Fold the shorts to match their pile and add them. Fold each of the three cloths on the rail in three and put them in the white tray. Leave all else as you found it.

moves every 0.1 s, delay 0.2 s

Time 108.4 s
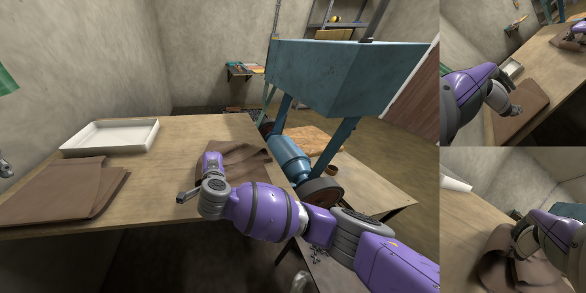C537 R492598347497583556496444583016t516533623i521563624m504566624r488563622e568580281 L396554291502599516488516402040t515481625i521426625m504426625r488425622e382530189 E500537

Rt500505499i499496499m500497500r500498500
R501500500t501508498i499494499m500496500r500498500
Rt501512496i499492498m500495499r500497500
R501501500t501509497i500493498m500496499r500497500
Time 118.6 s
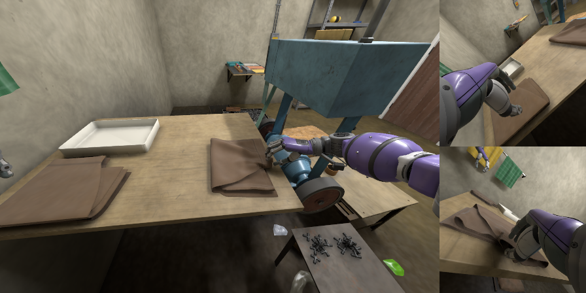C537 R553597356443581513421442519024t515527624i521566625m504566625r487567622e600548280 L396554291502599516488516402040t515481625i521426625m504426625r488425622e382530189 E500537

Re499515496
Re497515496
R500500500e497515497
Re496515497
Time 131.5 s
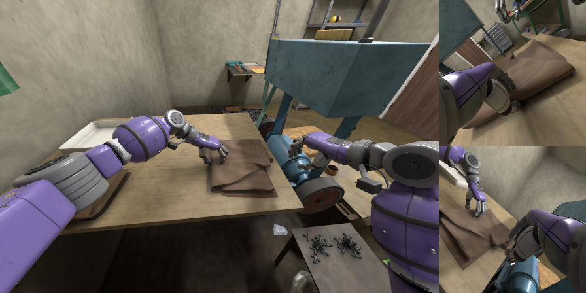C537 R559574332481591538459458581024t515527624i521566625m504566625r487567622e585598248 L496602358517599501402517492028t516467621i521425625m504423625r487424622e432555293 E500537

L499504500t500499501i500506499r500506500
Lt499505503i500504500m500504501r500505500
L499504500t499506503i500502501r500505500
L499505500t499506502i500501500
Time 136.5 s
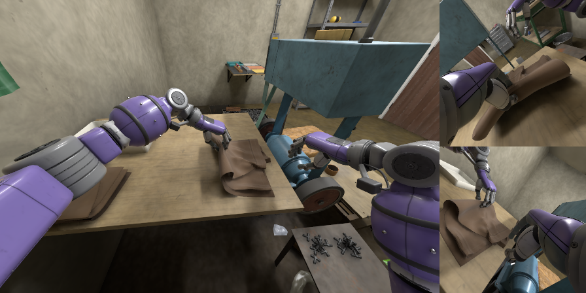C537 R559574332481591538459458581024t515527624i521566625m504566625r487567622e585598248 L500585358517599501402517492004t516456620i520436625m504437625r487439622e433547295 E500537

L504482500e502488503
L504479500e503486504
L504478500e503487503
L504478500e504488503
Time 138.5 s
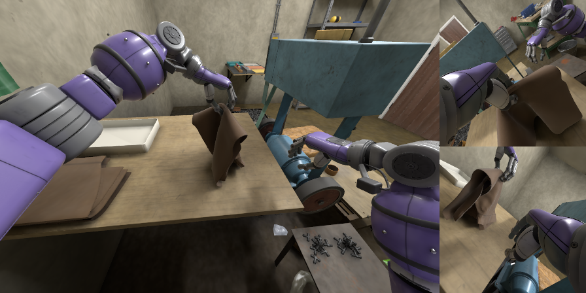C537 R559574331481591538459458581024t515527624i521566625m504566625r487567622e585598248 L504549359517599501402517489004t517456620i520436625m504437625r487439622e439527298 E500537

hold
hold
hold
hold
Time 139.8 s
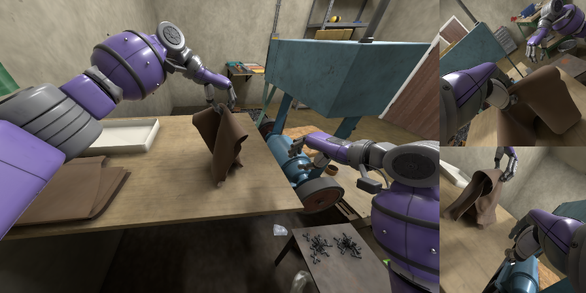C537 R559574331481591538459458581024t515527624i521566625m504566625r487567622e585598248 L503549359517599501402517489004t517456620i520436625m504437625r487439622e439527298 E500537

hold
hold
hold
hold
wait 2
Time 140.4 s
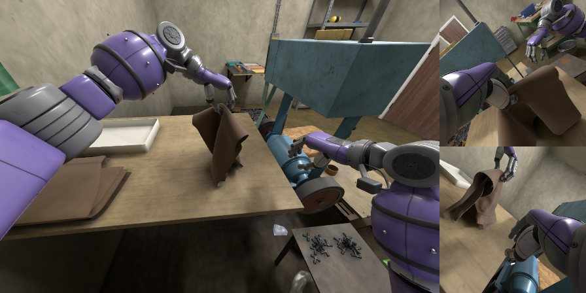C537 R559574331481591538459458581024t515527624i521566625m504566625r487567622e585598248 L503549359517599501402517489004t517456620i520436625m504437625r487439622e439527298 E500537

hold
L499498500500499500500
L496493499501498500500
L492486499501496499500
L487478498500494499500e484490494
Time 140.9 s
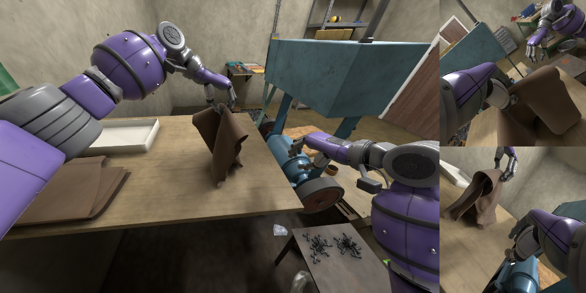C537 R559574331481591538459458581024t515527624i521566625m504566625r487567622e585598248 L503549359517599501402517489004t517456620i520436625m504437625r487439622e439527297 E500537

L482472498500492498500e480487493
L479474497500491498500e476488491
L477479497500490498500e474492490
L476488497500490499500e472498490
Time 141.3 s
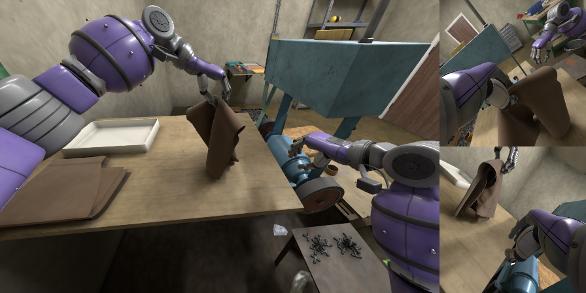C537 R559575332481591538459458581024t515527624i521566625m504566625r487567622e585598248 L498541359518598503404518481004t517456620i520436625m504437625r487439622e433524296 E500537

L475493497501489499500e472501489
L474496498501489499500
L473496498500489499500
L473497499500489499500
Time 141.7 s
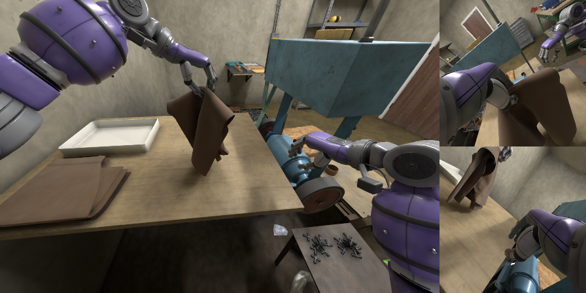C537 R559574331481591538459458581024t515527624i521566625m504566625r487567622e586597248 L488535358519598507408520466004t516456620i520436625m504437625r487439622e421522291 E500537

L473498499501489499500
L472498499501489499500
L472497499500489499500
L470498500500489499500
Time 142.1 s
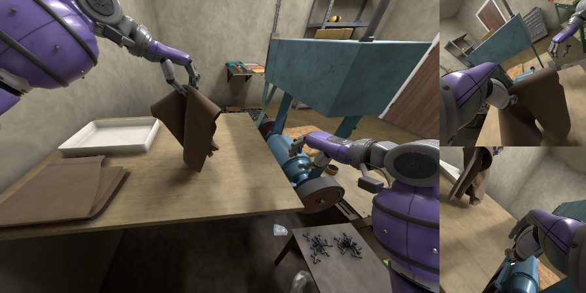C537 R559574331481591538459458581024t515527624i521566625m504566625r487567622e586597249 L477534357519598511415522452004t516456620i520436625m504437625r487439622e411523285 E500537

L470498501501489499500
L469498500501489499500e481499483
L469498500501489500500e483498484
L470498500501489500500e484498483
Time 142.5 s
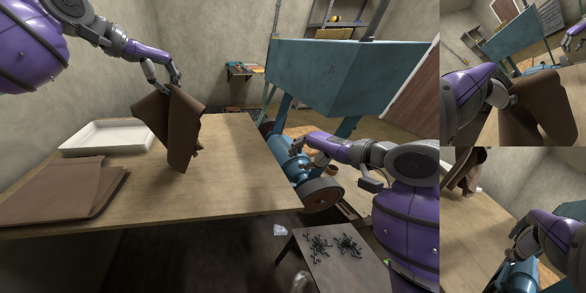C537 R559574331481591538459458581024t515527624i521566625m504566625r487567622e586597249 L464533357518597515425524439004t516456620i520436625m504437625r487439622e403524279 E500537

L469500500500489499500
L469498500500489499500
L469499500501489499500
L469499500501489499500
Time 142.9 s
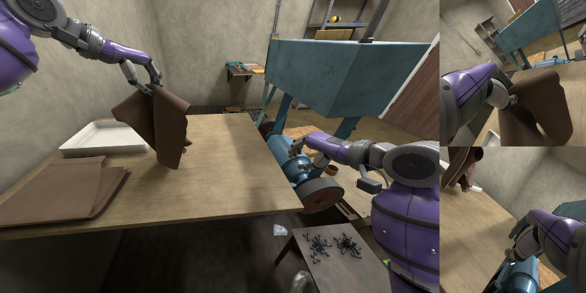C537 R559574331481591538459458581024t515527624i521566625m504566625r487567622e585598248 L451533357517597519436525427004t516456620i520437625m504437625r487439622e396524273 E500537

L468499500501488500500
L469499500501489500500r501502500
L469499499501489500500
L468500499501490500500
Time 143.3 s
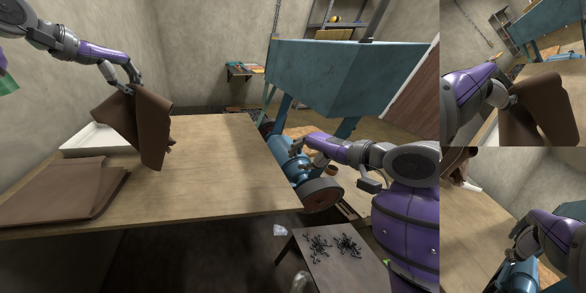C537 R559574331481591538459458581024t515527624i521566625m504566625r487567622e585598248 L437533358514596523449527418004t516456620i520437625m504437625r487439622e391525267 E500537

L468499499501490500500
L467499499501489500500e492499485
L467499499501489500500e492499485
L467500499501490500500e494500489
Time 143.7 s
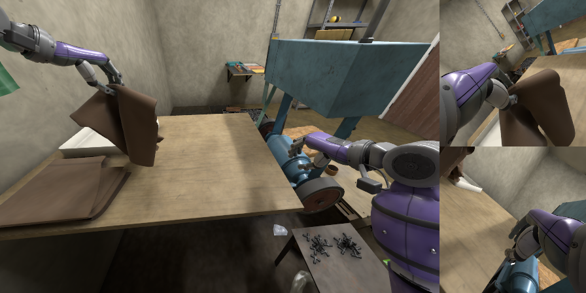C537 R559574332481591538459458581024t515527624i521566625m504566625r487567622e585598248 L424533357511596526462528412004t516456620i520437625m504437625r488440622e387526261 E500537

L466500499501489500500e494501489
L466500499502489500500
L466500499502490500500
L466500499501490500500
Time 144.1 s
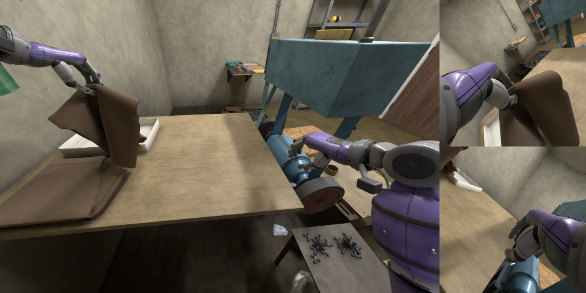C537 R559574331481591538459458581024t515527624i521566625m504566625r487567622e585597248 L409533357507596529477529407004t516456621i520437625m504437625r488440622e384526256 E500537

L465500499501489500500
L465500499501489500500
L465500499501490500500
L466500499501490500500
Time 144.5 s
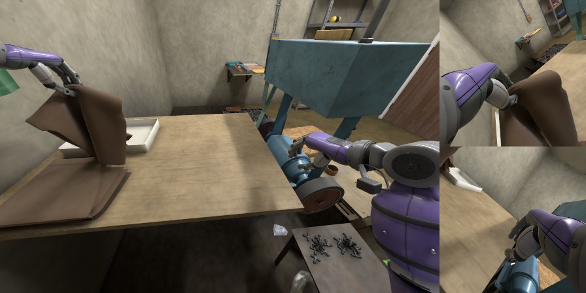C537 R559574332481591538459458581024t515527624i521566625m504566625r487567622e585598248 L394534357502595531492531405004t516456620i520437625m504437625r488440622e382527252 E500537

L469501499501490500500
L475500500501492500500
L481500500501495500500
L490499500
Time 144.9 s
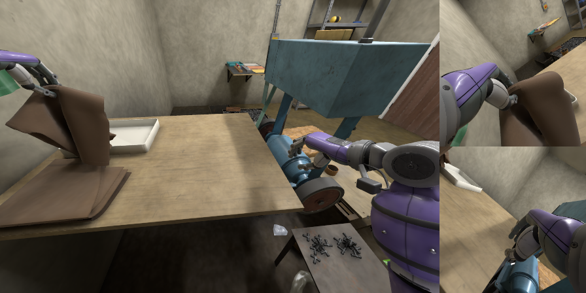C537 R559574332481591538459458581024t515527624i521566625m504566625r487567622e585598248 L379534357498595532506533406004t516456621i520437625m504437625r488440622e382527250 E500537

hold
L501499500500499500500
hold
hold
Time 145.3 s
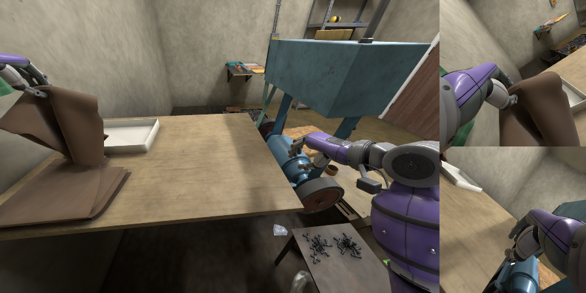C537 R559574332481591538459458581024t515527624i521566625m504566625r487567622e585598248 L374534357497594533510533406004t516456620i520437625m504437625r488440622e382527250 E500537

hold
E505500
E526500
E557500
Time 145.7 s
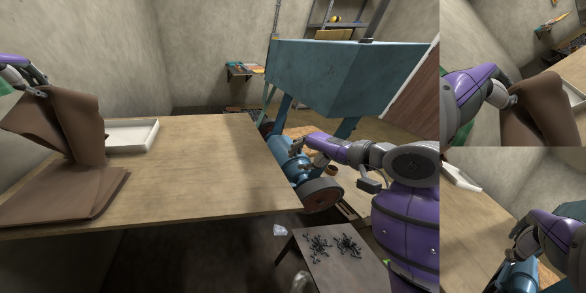C537 R559574332481591538459458581024t515527624i521566625m504566625r487567622e585598248 L374535357497594533511533406004t516456620i520437625m504437625r488440622e382527250 E500537

E587500
E603500
E597500
E571500
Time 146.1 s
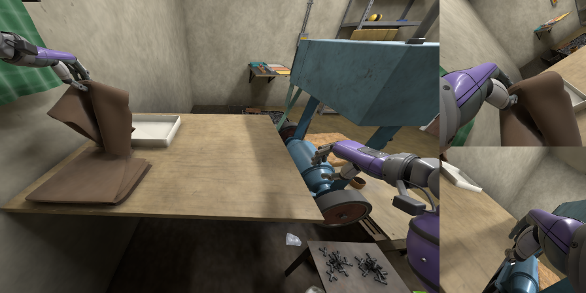C537 R577574319489591541475458587024t515527624i521566625m504566625r487567622e588598232 L400534378503594533493533406004t516456620i520437625m504437625r488440622e388527272 E511537

hold
hold
hold
hold
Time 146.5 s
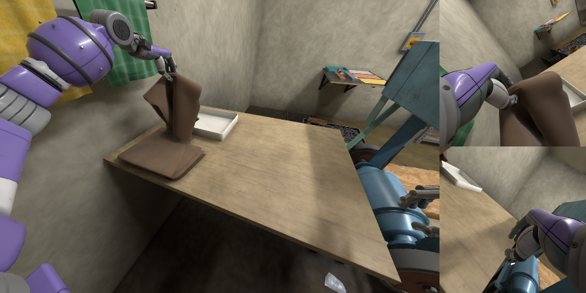C537 R603574288503591542506458591024t515527624i521566625m504566625r487567622e584598203 L457534404514594530462533414004t516456620i520437625m504437625r488440622e409527308 E530537

hold
hold
hold
hold
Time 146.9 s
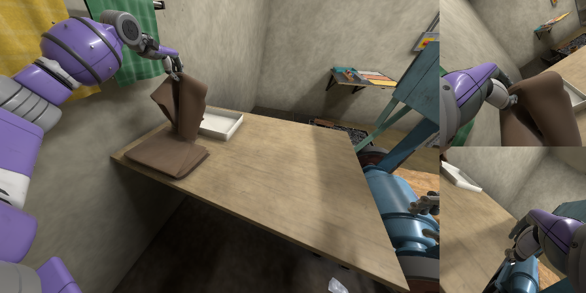C537 R605574287504591542507458590024t515527624i521566625m504566625r487567622e583598202 L460534404514594530461533414004t516456620i520437625m504437625r488440622e410527310 E531537

hold
hold
hold
hold
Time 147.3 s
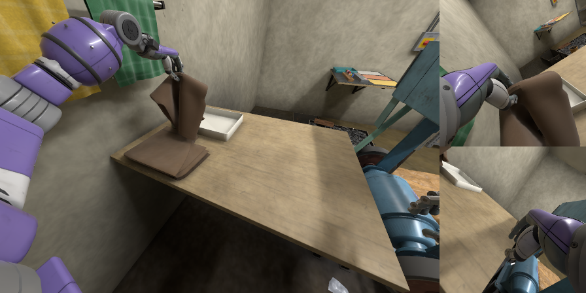C537 R605574287504591542507458590024t515527624i521566625m504566625r487567622e583598202 L460534404514594530461533414004t516456620i520437625m504437625r488440622e410527310 E531537

hold
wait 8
L498502497501500500500
L497506493
L495511490502500499500
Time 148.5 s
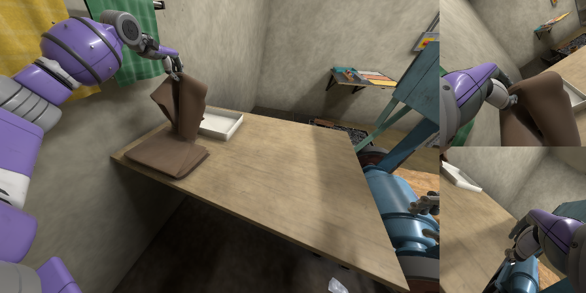C537 R605574287504591542507458590024t515527624i521566625m504566625r487567622e583598202 L460534404514594530461533414004t516456620i520437625m504437625r488440622e410527310 E531537

L495515488503500499500
L493517487503500499500
L493518486502500499500
L493518486502500498500
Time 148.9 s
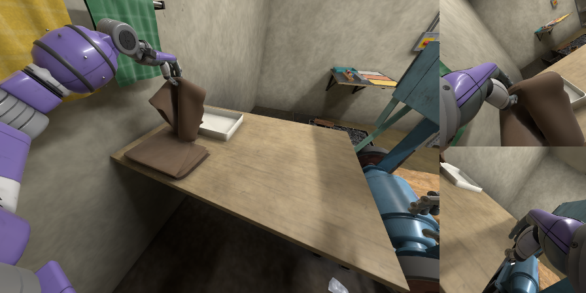C537 R605574287504591542507458590024t515527624i521566625m504566625r487567622e583598202 L458539401515593533461536415004t516456620i520437625m504437625r488440622e405530305 E531537

L493518485503500498500
L494517485
L494518485502500499500
L493518486
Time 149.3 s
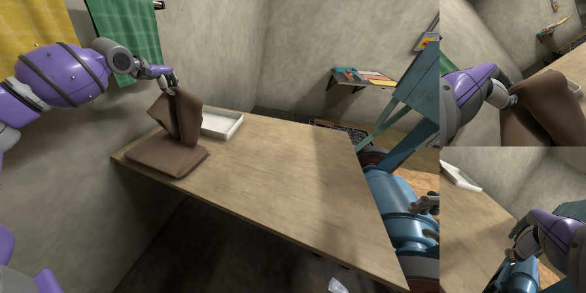C537 R605574287504591542507458590024t515527624i521566625m504566625r487567622e583598202 L455547395517591537462541417004t516456620i520437625m504437625r488440622e397531297 E531537

L493518486501500499500
L493518485501500499500
L493518485501500499500
L493518486502501499500e490502484
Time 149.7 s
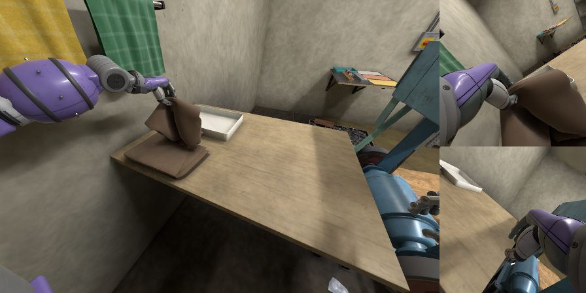C537 R605574287504591542507458590024t515527624i521566625m504566625r487567622e583598202 L453554389518590539462543418004t516456620i520437625m504437625r488440622e391531290 E531537

L493519486e491502485
L494517486501500500500e492502486
L494515487501500500500
L495513489501500499500
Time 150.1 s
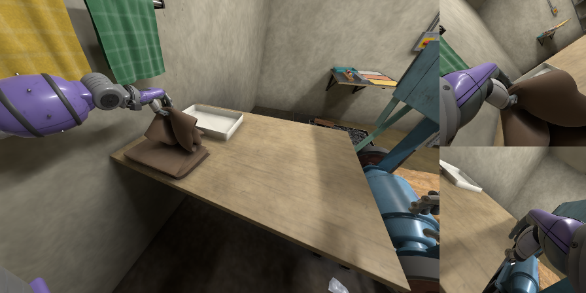C537 R604574287504591542507458590024t515527624i521566625m504566625r487567622e584597202 L450562383519589541462545419004t516456620i520437625m504437625r488440622e387531283 E531537

L497510493
L499505496
hold
hold
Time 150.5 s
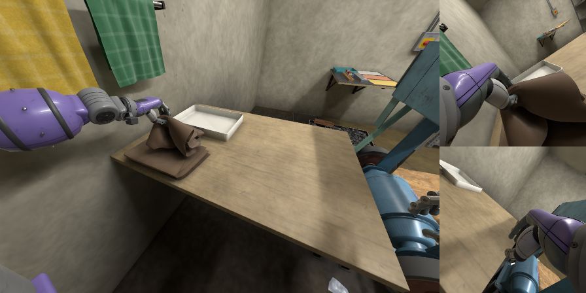C537 R605574287504591542507458590024t515527624i521566625m504566625r487567622e583598202 L448567378520588543463547420004t516456620i520437625m504437625r488440622e385532278 E531537

hold
hold
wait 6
L496500501500501502500
L491500501500502504500
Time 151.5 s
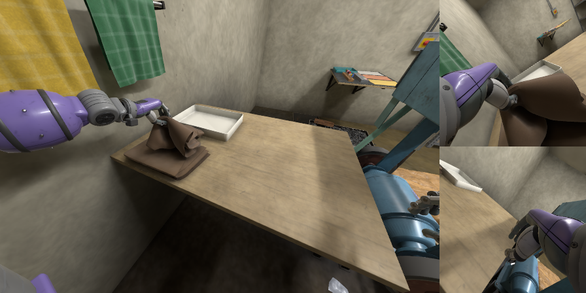C537 R605574287504591542507458590024t515527624i521566625m504566625r487567622e583598202 L448568378520588542463547420004t516456620i520437625m504437625r488440622e385532278 E531537

L486501501500504507500
L483500501500505508500
L481501500500506509500
L481502499500507510500
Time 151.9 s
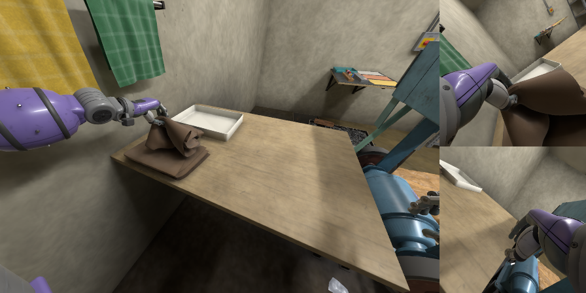C537 R605574287504591542507458590024t515527624i521566625m504566625r487567622e583598202 L444568378516589542457545421004t516456620i520437625m504437625r488440622e385531277 E531537

L481503498500506510500
L482505497500506509500
L482506496500506509500
L484507496500505508500
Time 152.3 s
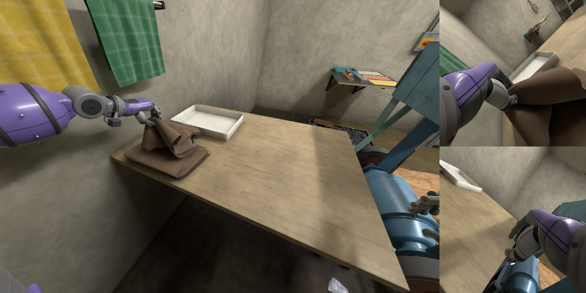C537 R605574287504591542507458590024t515527624i521566625m504566625r487567622e583598202 L436569378507591541445538426004t516456620i520437625m504437625r488440623e384529275 E531537

L487506496500504506500
L491505496500503504500
L495503498
L498501499500500501500
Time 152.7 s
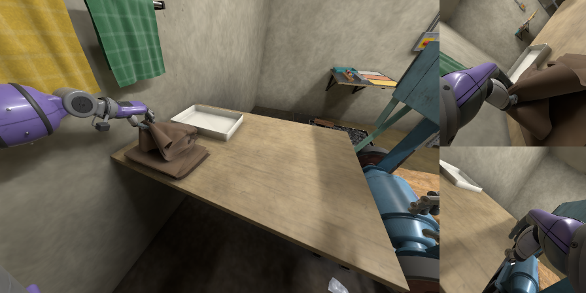C537 R605574287504591542507458590024t515527624i521566625m504566625r487567622e583598202 L429572376501591540435531430004t516456621i520437625m504437625r488440622e383529273 E531537

hold
hold
hold
hold
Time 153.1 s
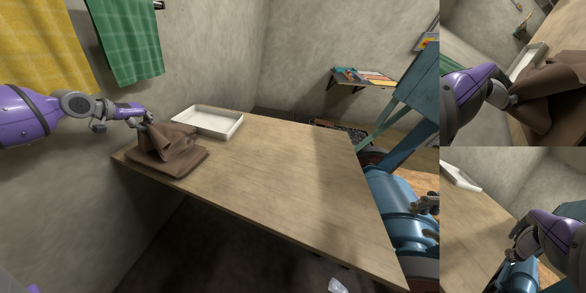C537 R605574287504591542507458590024t515527624i521566625m504566625r487567622e583598202 L428573376499591541434530431004t517456621i520437625m504437625r488440622e383529273 E531537

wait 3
L502502498
L505504495500499499500
L508506492499498497500
L510508490499498496500
L511510488499498496500
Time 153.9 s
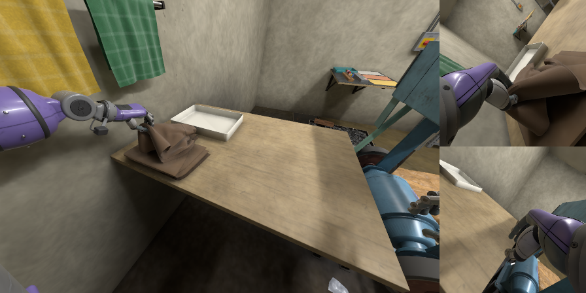C537 R605574287504591542507458590024t515527624i521566625m504566625r487567622e583598202 L430574374500591540435531431004t517456621i520437625m504437625r488440622e383528272 E531537

L511511487498498496500
L511511487498497495500
L511511487498497495500
L510512487499497495500e498506494
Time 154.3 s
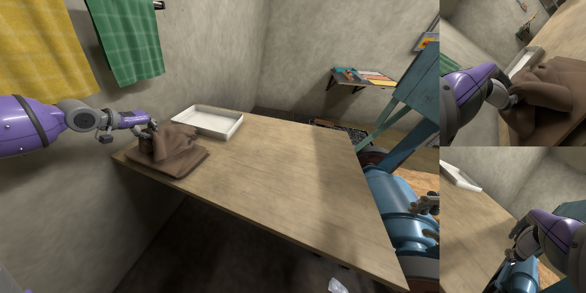C537 R605574287504591542507458590024t515527624i521566625m504566625r487567622e583598202 L434578369504592538439533428004t516456621i520437625m504437625r488440622e382527270 E531537

L510512487500496495500
L510512486500496494500
L510511486499496494500
L509513486499496494500
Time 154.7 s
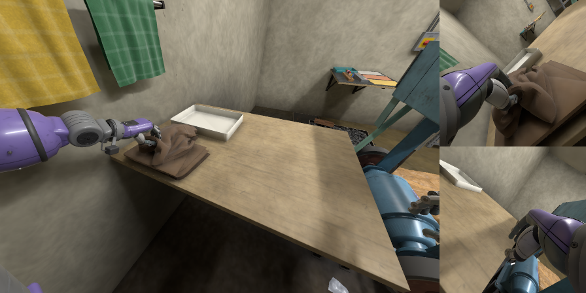C537 R604574287504591542507458590024t515527624i521566625m504566625r487567622e584597202 L439583364509592538446537425004t516456621i520437625m504437625r488440622e381529267 E531537

L508513486500496494500
L507514486500495494500
L506513488500494494500
L504512490500495495500
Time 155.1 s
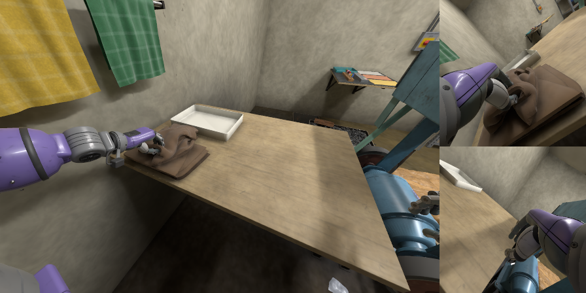C537 R604574287504591542507458590024t515527624i521566625m504566625r487567622e584597202 L443588358515591539454541421004t516456621i520436625m504437625r488440622e380535263 E531537

L503511492499496497500
L501509496
hold
hold
